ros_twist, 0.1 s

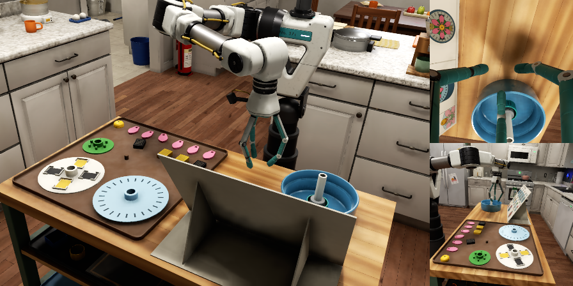R 540 53 146, 0 3 -100, -93 37 1, 48, tips 0 -30 199, 26 15 200, -26 15 200. Base. Camera 1444 299 728, -80 -33 -50, -41 91 5

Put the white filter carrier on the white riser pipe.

twist: {linear: {x: 0.063, y: -0.250, z: -0.018}, angular: {x: 0.00, y: 0.00, z: 0.00}}
gripper: {position: 0.048}
thumb: {thumb_x: 0.000, thumb_y: 0.000, thumb_z: 0.000}
index: {index_x: 0.000, index_y: 0.000, index_z: 0.000}
middle: {middle_x: 0.000, middle_y: 0.000, middle_z: 0.000}
cmd_vel: {linear: {x: 0.000, y: 0.000}, angular: {z: 0.00}}
